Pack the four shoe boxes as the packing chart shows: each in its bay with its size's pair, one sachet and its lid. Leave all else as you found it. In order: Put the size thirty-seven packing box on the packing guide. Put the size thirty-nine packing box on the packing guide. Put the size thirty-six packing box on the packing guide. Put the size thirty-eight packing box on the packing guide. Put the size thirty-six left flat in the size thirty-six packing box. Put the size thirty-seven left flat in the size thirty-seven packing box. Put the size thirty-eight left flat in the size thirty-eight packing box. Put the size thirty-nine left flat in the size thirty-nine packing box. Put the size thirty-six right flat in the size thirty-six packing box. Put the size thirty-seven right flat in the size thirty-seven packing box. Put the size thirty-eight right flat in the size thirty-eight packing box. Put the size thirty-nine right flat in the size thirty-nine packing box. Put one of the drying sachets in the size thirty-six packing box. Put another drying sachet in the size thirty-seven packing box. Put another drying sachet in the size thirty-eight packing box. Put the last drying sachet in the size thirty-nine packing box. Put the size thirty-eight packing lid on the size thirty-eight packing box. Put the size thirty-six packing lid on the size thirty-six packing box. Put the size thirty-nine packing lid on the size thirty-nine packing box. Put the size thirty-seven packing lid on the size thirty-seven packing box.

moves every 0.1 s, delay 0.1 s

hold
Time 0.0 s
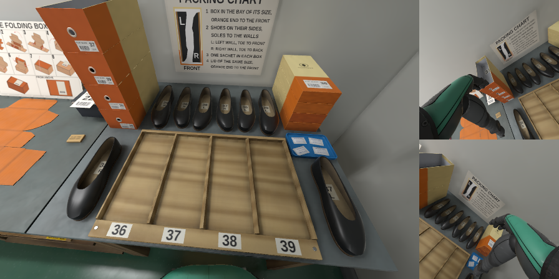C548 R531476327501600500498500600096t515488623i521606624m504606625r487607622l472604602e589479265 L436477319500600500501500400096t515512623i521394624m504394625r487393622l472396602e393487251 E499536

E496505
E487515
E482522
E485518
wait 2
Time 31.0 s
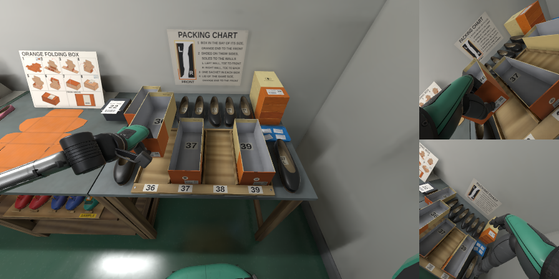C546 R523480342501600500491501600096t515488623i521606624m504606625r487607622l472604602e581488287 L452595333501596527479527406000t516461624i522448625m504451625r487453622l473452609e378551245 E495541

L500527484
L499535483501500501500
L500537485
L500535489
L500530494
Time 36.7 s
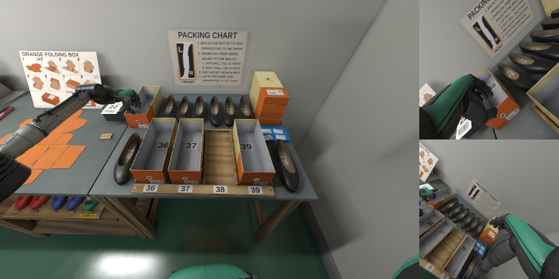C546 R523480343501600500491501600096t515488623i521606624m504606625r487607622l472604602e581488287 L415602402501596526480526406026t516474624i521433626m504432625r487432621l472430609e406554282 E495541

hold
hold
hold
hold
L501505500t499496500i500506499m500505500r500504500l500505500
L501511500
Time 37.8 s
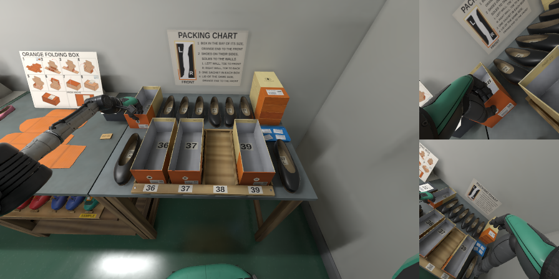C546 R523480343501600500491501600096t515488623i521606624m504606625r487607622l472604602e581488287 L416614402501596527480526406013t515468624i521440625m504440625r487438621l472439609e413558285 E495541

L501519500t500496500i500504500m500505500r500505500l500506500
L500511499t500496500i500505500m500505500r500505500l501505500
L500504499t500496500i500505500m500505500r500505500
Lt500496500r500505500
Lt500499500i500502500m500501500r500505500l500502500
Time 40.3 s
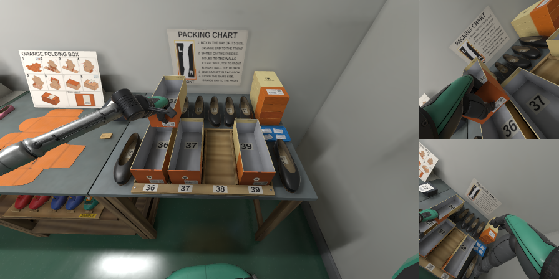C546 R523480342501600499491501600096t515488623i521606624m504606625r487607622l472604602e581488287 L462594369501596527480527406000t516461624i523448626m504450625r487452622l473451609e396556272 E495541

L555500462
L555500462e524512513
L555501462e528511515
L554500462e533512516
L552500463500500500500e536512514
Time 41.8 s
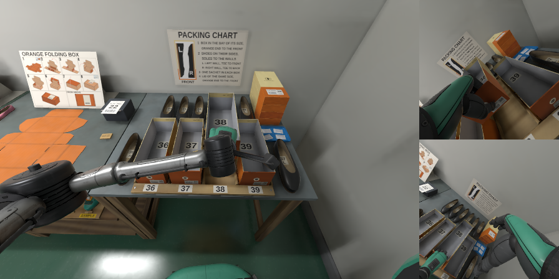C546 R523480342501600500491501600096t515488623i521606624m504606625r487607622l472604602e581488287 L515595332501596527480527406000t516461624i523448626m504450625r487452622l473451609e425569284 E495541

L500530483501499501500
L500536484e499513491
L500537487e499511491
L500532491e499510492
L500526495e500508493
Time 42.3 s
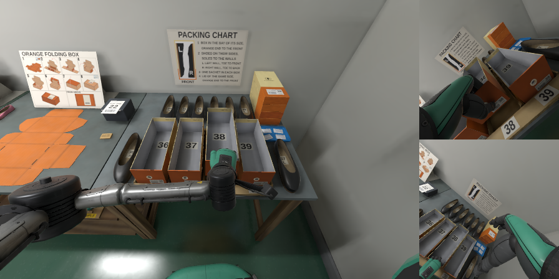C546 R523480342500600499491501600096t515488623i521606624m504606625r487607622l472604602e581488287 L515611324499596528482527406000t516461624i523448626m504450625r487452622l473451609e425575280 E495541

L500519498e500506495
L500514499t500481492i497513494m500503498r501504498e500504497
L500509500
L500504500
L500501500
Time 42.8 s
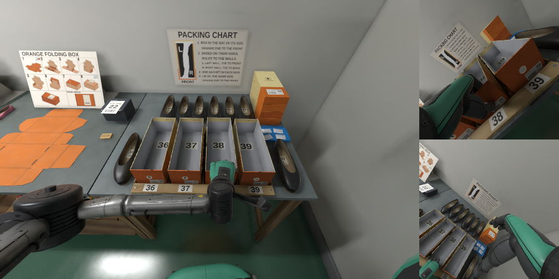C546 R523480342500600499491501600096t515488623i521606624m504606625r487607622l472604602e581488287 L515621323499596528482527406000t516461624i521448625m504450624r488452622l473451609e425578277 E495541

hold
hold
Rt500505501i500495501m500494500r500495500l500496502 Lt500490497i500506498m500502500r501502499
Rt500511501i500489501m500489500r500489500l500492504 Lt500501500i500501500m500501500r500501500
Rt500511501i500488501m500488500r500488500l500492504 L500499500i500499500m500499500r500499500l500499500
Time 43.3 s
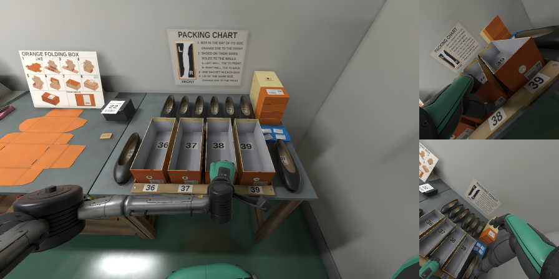C546 R523480342501600500491501600096t515490624i521603625m504603625r488604622l472602603e581488287 L515621323499596528482527406000t515461624i521448626m504450625r488452622l473451609e425578277 E495541

Rt500507501i500494500m501500500r500494500 Lt500501500i500499500m500498500r500498500l500498500
Rt500511501i500496501m500498500r500494500l501495502 L500499500t500501500i500498500m500497500r500497500l500497500
Rt500502500i500499500m500497500r500498500 L500498500t500502500i500497500m500497500r500497500l500496500
Rt500502500i500497500m500495500r500496500 L500492500t500509500i500488500m500489500r500486501l499489500
Rt500499499m500495500 L500484500t500515500i500485500m500485500r500483500l500484500
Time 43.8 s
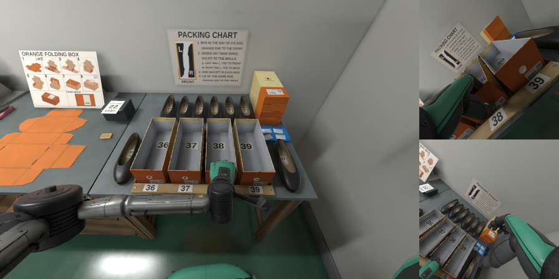C546 R523480342500600500491501600074t515504625i521592626m504594625r488593622l473593608e581488287 L515621323499596528482528406004t515465624i521445626m504446625r488449622l473447609e425578277 E495541

Rt500509500i500497500m500498500 L500471500t500518500i500485499m500481500r500479500l500479500
Rt501523499i500490501m500494500 L499461500t500519500i500482499m500481500r500481499l500482501e499487509
Rt500503500i500498500m500498500 L495455500499503502500t500517500i500482500m500484501r500481500l499481500e494482511
Rt500492500i500502500m500499500l500498501 L487453501498507504500t500511500m500487500l501488500e486478510
Ri500506499 L474454501496514507500t500505500r500492500e470472505
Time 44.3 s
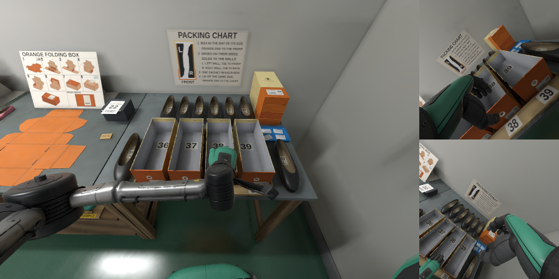C546 R523480342500600500491500600057t516515625i521586626m504589625r488591622l473593608e581488287 L513602323498596528478527406056t515490624i521418625m504420625r488419622l472418610e423573281 E495541

Rm500501500l500499501 L462456502494521510500m500496500l501496499e456465499
Rl500501500 L453458502493526513500
L449458501492529514500
L448458502492530514500
L448458502492530514500
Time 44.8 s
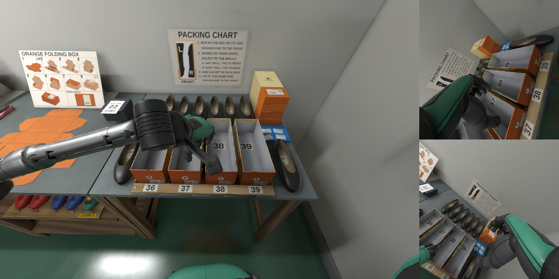C546 R523480342500600499491501600072t515503625i521591625m504590625r488591622l473592608e581488287 L490579323487597520436508423063t515493624i521414626m504414625r487414622l473412609e401554278 E495541

L448458502492529514500
L449458501492529514500
L451460501492528514500
L454463501492526513500
L464472501494520510500
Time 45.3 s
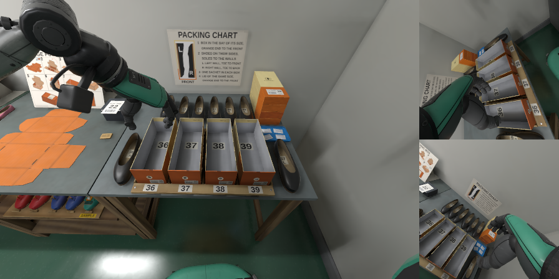C546 R523480342500600500491501600072t515503625i521591625m504590625r488591622l472592608e581488287 L463557323472594519408479468063t515493624i521414626m504414625r487414622l473412609e388539269 E495541

L477482501496513507500
L488491501497506504500
hold
hold
L500500500500500500500
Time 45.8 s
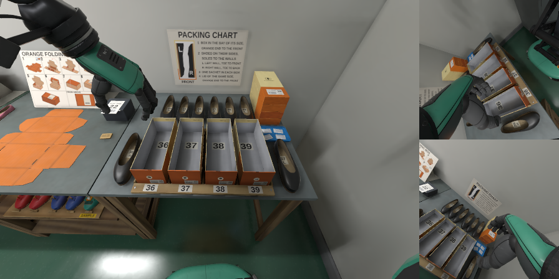C546 R523480342500600500491501600072t515503625i521591625m504590625r488591622l472592608e581488287 L454550324467593519406470485063t515493624i521414626m504414625r487414622l473412609e387534268 E495541

L500500500
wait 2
B501500500
B505500501
B512500503
B518500504
B524501505
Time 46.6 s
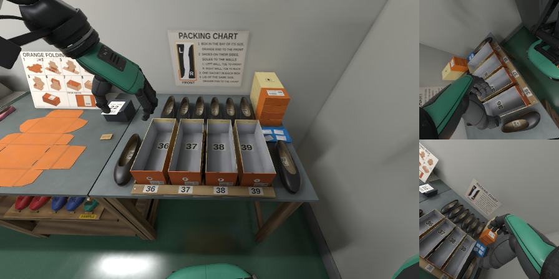C546 R523479342500600500491500600072t515503625i521591625m504590625r488591622l472592608e581488288 L454550324467593520406470485063t515493624i521414626m504414625r487414622l473412609e387535270 E495541

B529501506
B533500507
B535500508
B537501509
B538501509
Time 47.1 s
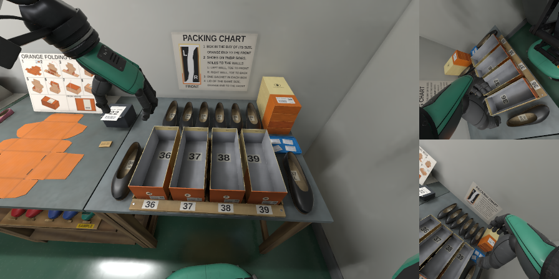C546 R523480342501600500491500600072t515503625i521591625m504590625r488591622l472592608e581488287 L454550324468593519406470485063t515493624i521414626m504414625r487414622l473412609e387535268 E495541

B538501508
B537501508
B535501508
B532500507
B527500506
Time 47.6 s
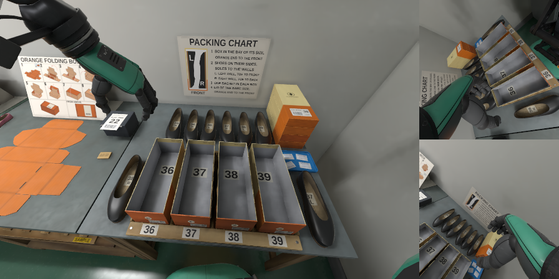C546 R523480342501600499491501600072t515503625i521591625m504590625r488591622l472592608e581488286 L454550324468593519406470485063t515493624i521414626m504414625r487414622l473412609e387535268 E495541

B522500505
B516501503
B510500502
hold
hold
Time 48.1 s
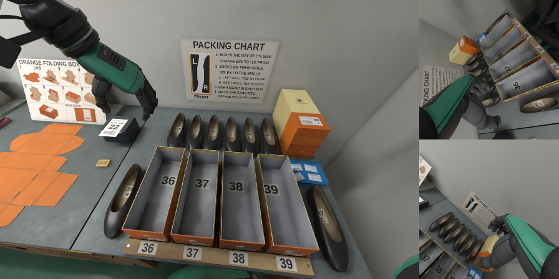C546 R523480342501600499491501600072t515503625i521591625m504590625r488591622l472592608e581487286 L454551324468593519406470485063t515493624i521414626m504414625r487414622l473412609e387534268 E495541

hold
R500502499 L500502499e501506502
R499510503e499510504 L499509502e503517505
R499518504499500500500e499519507 L500518502499500500500e504529508
R500523503e501525508 L500523502e503534509
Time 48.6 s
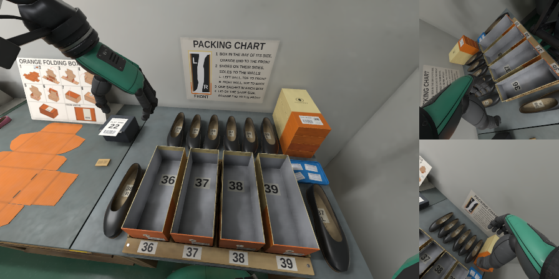C546 R523480342501600500491500600072t515503625i521591625m504590625r488591622l472592608e581488287 L454550323467593519406470485063t515493624i521414626m504414625r487414622l473412609e388536269 E495541

R501528502e503528509 L500528501e502537508
R501526500e502527508 L501525500e502534508
R500522500e500525508 L500522499e502531508
R499520499e499524508 L500521500e502530508
R499520499e500523507 L500521500e502529508
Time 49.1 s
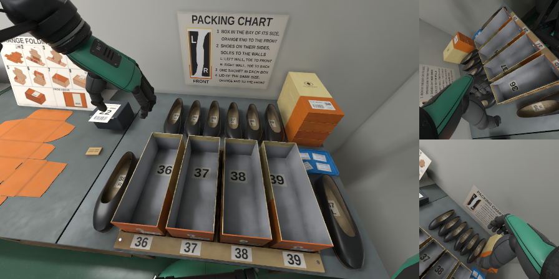C549 R524480338500600499491501600072t515503625i521591625m504590625r488591622l472592608e582489286 L454551319468593519406470485063t515493624i521414626m504414625r487414622l473412609e389541268 E495541

R500520499e500522507 L500520500e501528508
R500519499e499522507 L500519499e501527509
R500516498e498522507 L500516498e502528511
R500511497e496519506 L501511498e504525513
R501503496e497509503 Le504514509
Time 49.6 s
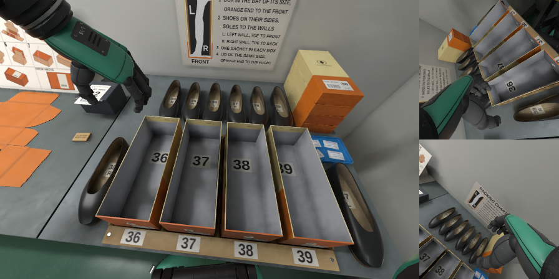C552 R524477332500600499491501600072t515503625i521591625m504590625r488591622l472592608e583487284 L455548312468593519406470485063t515493624i521414626m504414625r487414622l473412609e390543266 E495541

L500499499
R500498497501500500500 L500498498501500500500
hold
hold
L500501502
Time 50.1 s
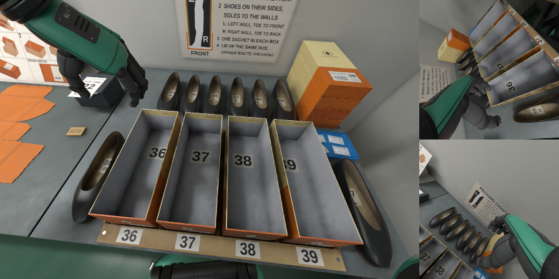C553 R524474329500600500491500600072t515503625i521591625m504590625r488591622l472592608e582486284 L455545311468593520406470485063t515493624i521414626m504414625r487414622l473412609e391543267 E495541

R499501501
R496501500499498501500
R492503500499495503500
R487506501499493506500e503504502
R482508501498491508500e505505501
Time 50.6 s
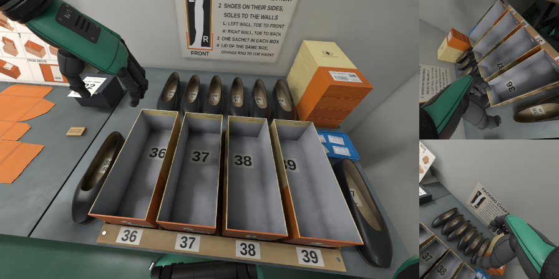C553 R523475329498600499487501599072t515503625i521591625m504590625r488591622l473592608e582487284 L455545311468593519406470485063t515493624i521414626m504414625r487414622l473412609e391543267 E495541

R477508500496489510500e503507503
R473509498495487513500e504508504
R469508495495486516500e505509504
R466507492493485519500e506510504
R464504489491485522500e506512505
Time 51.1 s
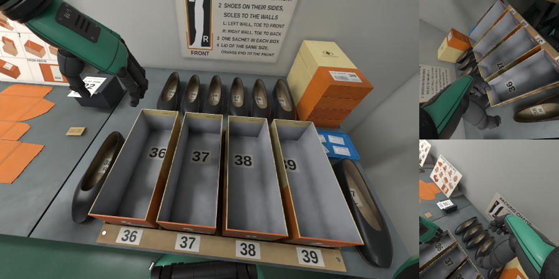C553 R509479328479597489466503594072t515503625i521591625m504590625r488591622l473592608e584490285 L455545311468593519406470485063t515493624i521414626m504414625r487414622l473412609e391543267 E495541

R463499485489485525500e506514506
R463493483487486528500e507515505
R466486482485487531500e508517505
R472479484482489534500e509518505
R478471488478492536500e509517504
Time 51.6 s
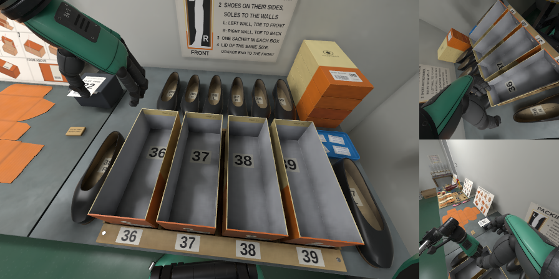C553 R488476318445573460441500581072t515503625i521591625m504590625r488591622l473592608e587497288 L455545311468593519406470485063t515493624i521414626m504414625r487414622l473412609e391543267 E495541

R486465496474495538500e510518503
R494462506471498538500e509519503
R504461519468502538500e510520502
R514463532464505537500e510521502
R525462540457506536500e511516499
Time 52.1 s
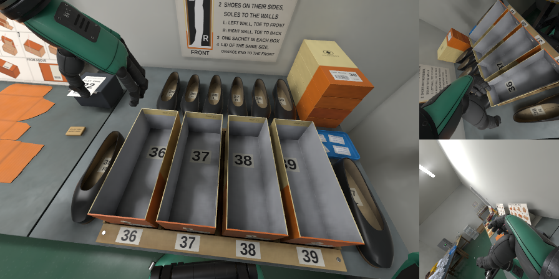C553 R480455318422499437437496578072t515503625i521591625m504590625r488591622l473592608e591506290 L455545311468593519406470485063t515493624i521414626m504414625r487414622l473412609e391543267 E495541

R535463541451505534500e514513495
R542468543448503533500e513508494
R545481546446501532500e514505492
R545497548445500530500
R542515547445500528500
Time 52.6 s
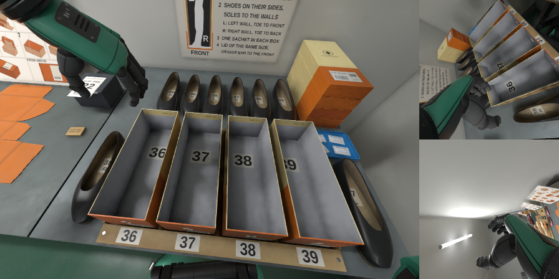C553 R500434343447416487437529572072t515503625i521591625m504590625r488591622l473592608e598512287 L455545311468593519406470485063t515493624i521414626m504414625r487414622l473412609e391543267 E495541

R537531544446500527500e512507492
R535546542446501526500e509509495
R538562548444504526500e506509497
R545575555443509527500e501512502
R548587554443511527500e496516507
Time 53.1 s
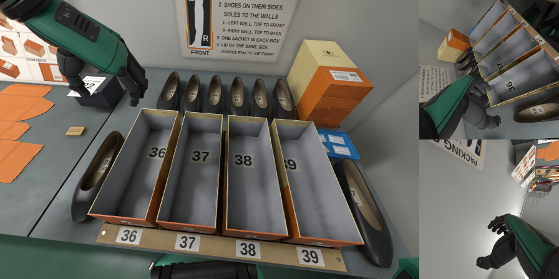C553 R522455372490434575417547530072t515503625i521591625m504590625r488591622l473592608e604515284 L455545311468593519406470485063t515493624i521414626m504414625r487414622l473412609e391543267 E495541

R543595542444512525500e494519509
R534592524448511523500e493517509
R526587508451509521500e495517506
R520577496455508519500e495515505
R514568487459507517500e495515504
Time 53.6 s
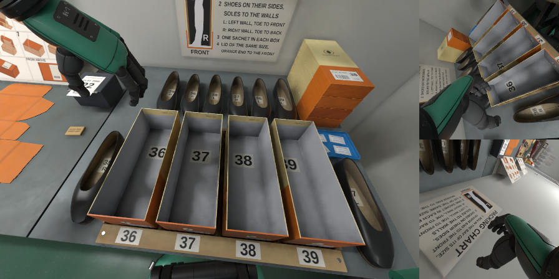C554 R544507391517531594404525509072t515503625i521591625m504590625r488591622l473592608e602524287 L455544310468593519406470485063t515493624i521414626m504414625r487414622l473412609e391543267 E495541

R509557483464505514500e496513503
R506546481468504512500e496511503
R504537481473503510500
R503528482478502508500
R502520485482501506500
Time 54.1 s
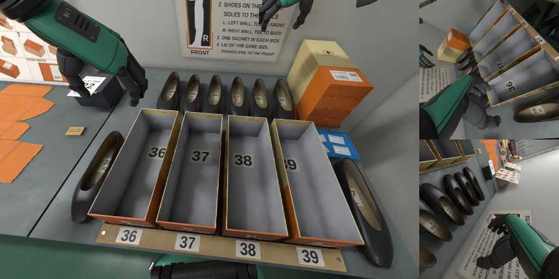C553 R549539381509584553400505508072t515503625i521591625m504590625r488591622l473592608e600531288 L455545311468593519406470485063t515493624i521414626m504414625r487414622l473412609e391543267 E495541

R501513489487501505500
R500508493493500503500
R501503497497500501500
R501500499
hold
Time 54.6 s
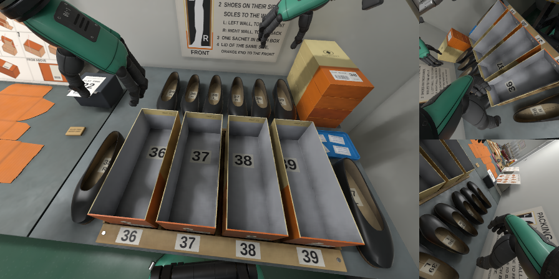C553 R550546375502594534400500508072t515503625i521591625m504590625r488591622l473592608e600533288 L455545311468593519406470485063t515493624i521414626m504414625r487414622l473412609e391543267 E495541

hold
R500506500
R500514500
R500526500
R500535500
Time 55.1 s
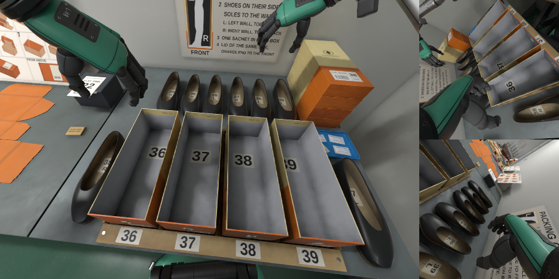C553 R550550375503594534400500508072t515503625i521591625m504590625r488591622l473592608e600535288 L455545311468593519406470485063t515493624i521414626m504414625r487414622l473412609e391543267 E495541

R500541500
R500543500
R500542499
R500538499
R500529500
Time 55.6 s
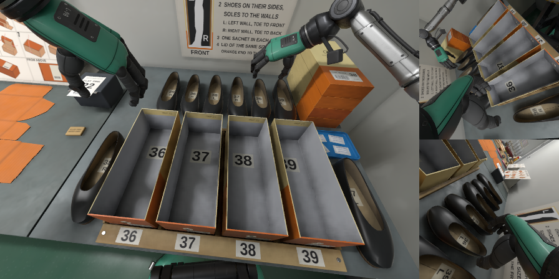C553 R549573375503594534400500508072t515503625i521591625m504590625r488591622l473592608e602544284 L455545311468593519406470485063t515493624i521414626m504414625r487414622l473412609e391543267 E495541

R500519500
R500509500
hold
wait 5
R499499500
hold
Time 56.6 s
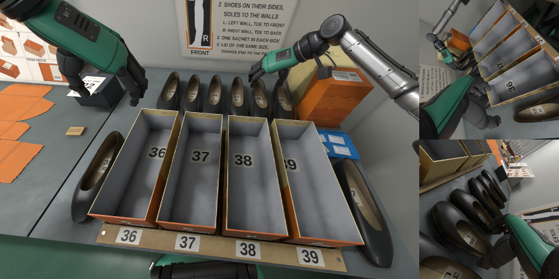C553 R550580375503594534400500508072t515503625i521591625m504590625r488591622l473592608e603547283 L455545311468593519406470485063t515493624i521414626m504414625r487414622l473412609e391543267 E495541

R500499500
hold
R500500499i500497500m500497500r500497500l500499501 L501499500
R500504499t500503500i500495500m500495500r500495500l500497501 L508499502499502496500e501497501
R499509500i500495500l500496501 L518499506498505491500e502497503
R499517501i500495500m500495500r500495500l500495500 L532499511497509485500e510504509
R498524501t500503500i500495500m500495500r500495500l500498500 L545498516496512479500e519514515
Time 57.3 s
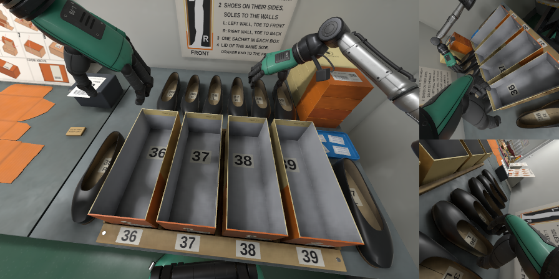C553 R549582375503594534400500509066t515505625i521586625m504586625r488587622l473588610e602548283 L459544312474595519404476489063t515493624i521414626m504414625r487414622l473412609e392542268 E495541

R498525501499499500500i500495500m500495500r500495500l499500499 L553498519495513475500
R498525500t500503500i500495500m500495500r500495500l499503498 L556498521495514473500
R499518501t500503500i500495500m500495500r500495500l499503498 L556497522495515471500
R499511500t500503500i500495500m500495500r500495500l499504498 L556496522495515471500
R500505500t500503500i500495500m500495500r500495500l499508498 L555495522495515471500
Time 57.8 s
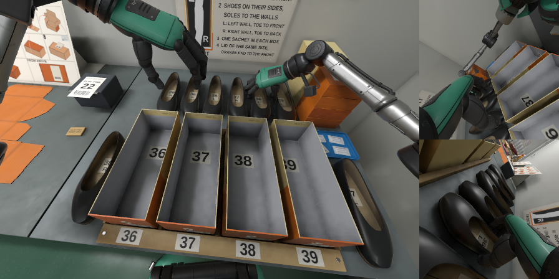C553 R548594375502594533400500508055t515509625i521579625m504579625r488579622l474582611e600552283 L488543322523597510403521514063t515493624i521414626m504414625r487414622l473412609e407552278 E495541

Rt500499500i500498500m500495500r500495500 L553495522495515471500
Ri500501500m500498500r500495500 L547500519496512476500
Rt500513499i500494499m500497499r500496500 L541506514497509482500
Rt501528496i500487498m500495498l500499500 L529508507499505489500
Rt503538491i500481496m500491497r500495499 L517508502500502495500
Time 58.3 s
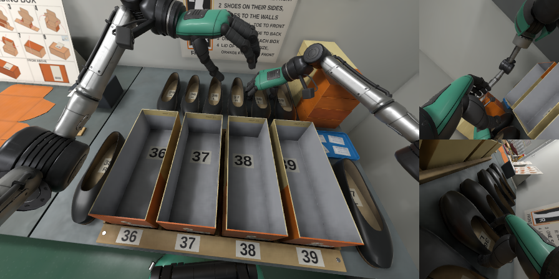C553 R548596375502594533400500508051t515509625i521577625m504574626r488573622l472590609e600553283 L516542332564577491429563531063t515493624i521414626m504414625r487414622l473412609e432560285 E495541

Rt503536492r500494498 L506504500
Rt503537491i499478495m500488497l500498501 L501501499
hold
Rm500488497
Rl500501500
